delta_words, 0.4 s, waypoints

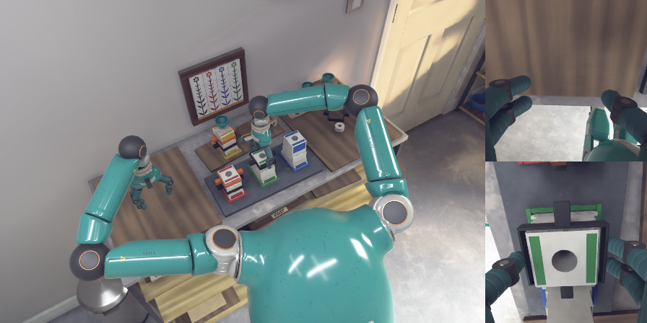R -9 998 850, 0 100 0, -45 0 89, 76, tips 0 -48 145, 12 45 147, -12 45 147. L -353 936 647, 0 100 0, 89 0 46, 70, tips 0 45 145, 12 -43 147, -12 -43 147. Base. Camera 1117, -6 77 64, 100 8 0

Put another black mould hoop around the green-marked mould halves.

R down 33 tipaway 0 close 15t500527497i500478498m500478498 L up 1 ccw 1 open 1t500501500i500500500m500500500 B500500500
